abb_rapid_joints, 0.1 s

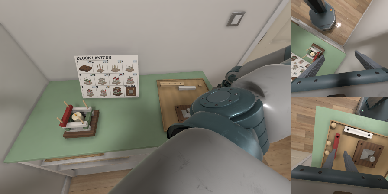R joints 51 120 -108 116 84 -35 32, 105 -673 854, 0 0 -100, 60 80 0, 35. L joints 101 47 -70 102 -76 115 -121, 562 289 1241, 0 0 -100, 0 100 0, 128. Torso joints 766. Base. Head -46 50. Camera 106 -57 1486, 44 -46 -77, -72 -70 0
T_ROB_R: MoveAbsJ [51.0,120.2,-108.3,116.4,84.4,-34.8,32.3], vmax, fine, tool0;
T_ROB_R: g_MoveTo 34.8;
T_ROB_L: MoveAbsJ [100.7,47.1,-70.3,101.7,-76.1,115.1,-121.0], vmax, fine, tool0;
T_ROB_L: g_MoveTo 128.0;
Set_torso [766.1];
Set_base [0.0,0.0,0.0];
Set_head [-45.9,50.4];

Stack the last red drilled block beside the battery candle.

T_ROB_R: MoveAbsJ [51.3,120.5,-109.8,113.8,86.5,-33.5,32.4], vmax, fine, tool0;
T_ROB_L: MoveAbsJ [100.7,47.1,-70.3,101.6,-76.2,115.1,-121.0], vmax, fine, tool0;
